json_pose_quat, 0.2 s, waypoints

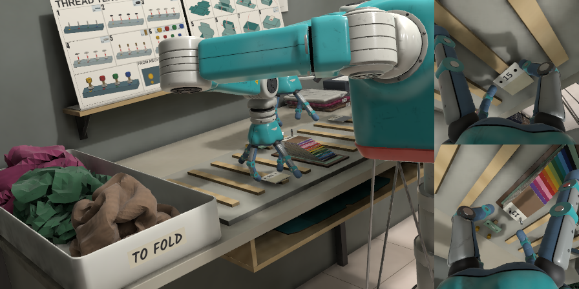R 440 -87 104, 1 -1 -100, 19 98 -1, 57, tips 0 -35 123, 96 0 108, 0 35 123, -95 0 110. L 373 127 33, 0 -1 -100, -21 -98 1, 58, tips 0 35 123, 96 0 109, 0 -36 123, -95 0 110. Base. Camera -318 1101 456, 63 -73 -27, -77 -62 -13
{"right": {"position": [0.440, -0.087, 0.104], "rotation": [0.003, 0.096, 0.995, -0.003], "gripper": 0.057, "thumb": [0.000, -0.035, 0.123], "index": [0.096, 0.000, 0.108], "middle": [0.000, 0.035, 0.123], "ring": [-0.095, 0.000, 0.110]}, "left": {"position": [0.373, 0.127, 0.033], "rotation": [0.004, 0.995, -0.103, 0.002], "gripper": 0.058, "thumb": [0.000, 0.035, 0.123], "index": [0.096, 0.000, 0.109], "middle": [0.000, -0.036, 0.123], "ring": [-0.095, 0.000, 0.110]}, "base": [0.000, 0.000, 0.000]}

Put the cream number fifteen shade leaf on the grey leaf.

{"right": {"position": [0.445, -0.139, 0.105], "rotation": [0.002, 0.100, 0.995, -0.001], "thumb": [0.000, -0.036, 0.123], "index": [0.097, 0.000, 0.108], "middle": [0.000, 0.036, 0.123], "ring": [-0.096, 0.000, 0.109]}, "left": {"rotation": [0.003, 0.995, -0.104, 0.002], "thumb": [0.000, 0.035, 0.124], "index": [0.096, 0.000, 0.108], "ring": [-0.096, 0.000, 0.109]}}
